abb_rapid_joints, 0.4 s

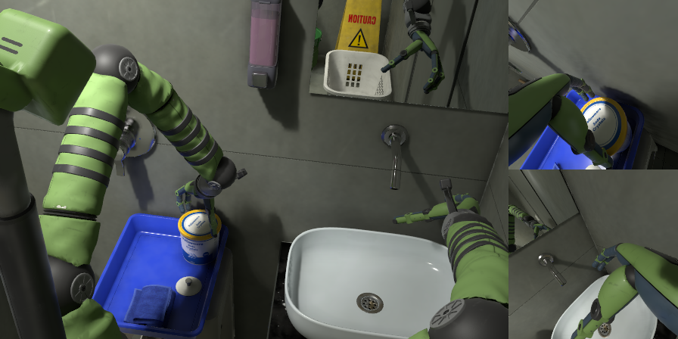R joints 10 31 28 100 -24 4 51, 727 -17 1118, 12 78 -61, 98 -17 -3, 118, tips 15 -28 141, 23 110 144, 6 110 144. L joints 25 33 7 116 93 -56 -36, 517 495 826, 1 -2 -100, 6 -100 2, 115, tips 14 20 143, 24 -110 144, 6 -110 144. Torso joints 463. Camera -119 -510 1877, 51 63 -59, 80 -60 4
T_ROB_R: MoveAbsJ [9.9,31.4,27.6,100.2,-23.8,3.5,51.5], vmax, fine, tool0;
T_ROB_R: g_MoveTo 118.1;
T_ROB_R: Set_thumb [15.1,-27.7,140.8];
T_ROB_R: Set_index [23.2,110.2,143.8];
T_ROB_R: Set_middle [6.2,110.4,143.8];
T_ROB_L: MoveAbsJ [25.5,32.9,7.0,116.3,93.4,-55.7,-36.1], vmax, fine, tool0;
T_ROB_L: g_MoveTo 114.9;
T_ROB_L: Set_thumb [14.0,20.0,143.4];
T_ROB_L: Set_index [24.3,-109.6,143.8];
T_ROB_L: Set_middle [5.6,-110.2,144.1];
Set_torso [463.4];

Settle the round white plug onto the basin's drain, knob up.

T_ROB_R: MoveAbsJ [9.9,31.5,27.6,100.1,-23.8,3.6,51.5], vmax, fine, tool0;
T_ROB_L: MoveAbsJ [25.1,29.5,7.7,116.5,96.5,-56.6,-39.9], vmax, fine, tool0;
T_ROB_L: g_MoveTo 118.1;
T_ROB_L: Set_thumb [14.7,26.2,141.2];
T_ROB_L: Set_index [23.3,-110.6,143.8];
T_ROB_L: Set_middle [5.6,-109.7,144.5];
